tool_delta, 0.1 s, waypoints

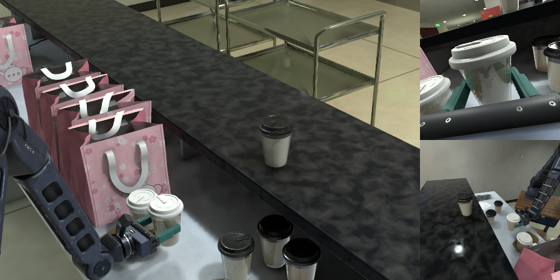R -161 942 1287, 76 2 65, 65 0 -76, 72. Camera 1884, -2 48 88, 100 5 0

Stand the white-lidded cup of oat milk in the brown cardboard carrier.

R510464449502500500496
